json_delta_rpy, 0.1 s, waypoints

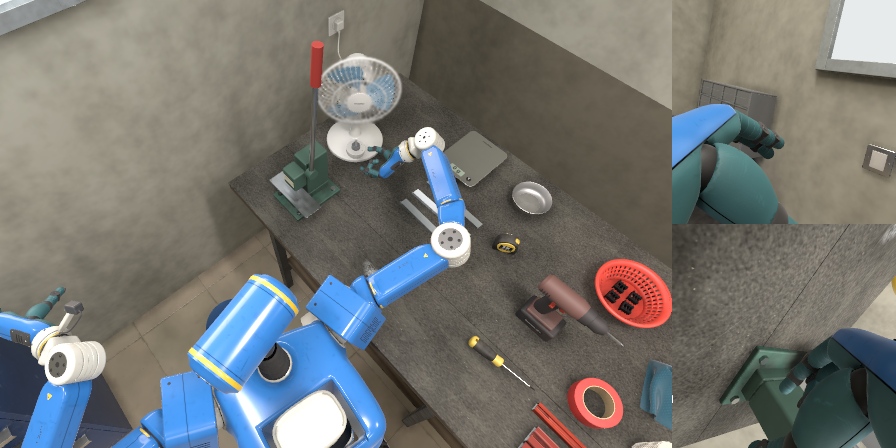R 457 -567 1117, 91 26 -33, -41 71 -57, 33, tips 15 14 124, 15 80 125, 6 44 75. L 413 350 1365, 89 -13 -44, -30 -89 -34, 96, tips 15 12 123, 21 -106 124, 4 -106 125. Base. Camera -177 -12 2161, 41 -28 -87, -56 -83 0

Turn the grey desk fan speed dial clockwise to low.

{"right": {"position": {"x": 5.9, "y": -11.6, "z": -3.6}, "rotation": {"roll": 3.9, "pitch": 2.0, "yaw": -2.5}, "thumb": {"thumb_x": 0.1, "thumb_y": -0.2, "thumb_z": 0.0}, "index": {"index_x": 0.7, "index_y": 0.1, "index_z": 0.0}, "middle": {"middle_x": 0.0, "middle_y": 0.0, "middle_z": 0.1}}, "left": {"position": {"x": -0.2, "y": 0.6, "z": -0.1}}, "base": {"forward": 0.6, "left": 0.0, "turn_left": 0.1}}
